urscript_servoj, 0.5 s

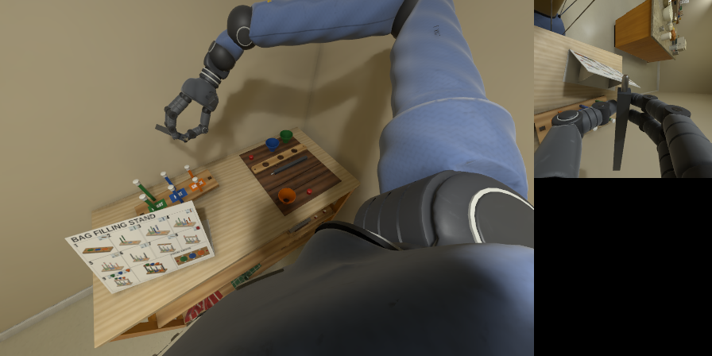R joints 108 53 -106 118 -37 35 82, 649 -48 499, -17 75 -63, 5 65 76, 14, tips 0 -19 176, 15 17 178, -15 17 178. Torso joints 921. Base. Head -31 53. Camera 120 -47 868, 51 -31 -80, -52 -85 0
servoj([1.8877, 0.9169, -1.8438, 2.0520, -0.6396, 0.6174, 1.4258])
rq_move(232)
set_thumb([0.000, -0.019, 0.176])
set_index([0.015, 0.017, 0.178])
set_middle([-0.015, 0.017, 0.178])
set_torso([0.921])
set_base([0.000, 0.000, 0.0000])
set_head([-0.5485, 0.9227])

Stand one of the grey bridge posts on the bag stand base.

servoj([1.6705, 0.7311, -1.7018, 1.9704, -0.4719, 0.4426, 2.0725])
rq_move(255)
set_thumb([0.000, 0.004, 0.165])
set_index([0.015, -0.002, 0.171])
set_middle([-0.015, -0.001, 0.169])
set_torso([0.922])
